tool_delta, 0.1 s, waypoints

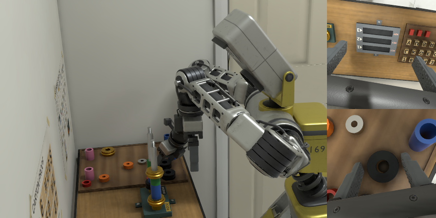R -39 911 1753, -38 83 41, 73 0 68, 64. L 47 624 1221, 0 100 0, 1 0 -100, 110. Base. Camera 945, -2 37 93, 100 5 0

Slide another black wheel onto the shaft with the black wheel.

R497500505500500499500 L499500500 B500500500
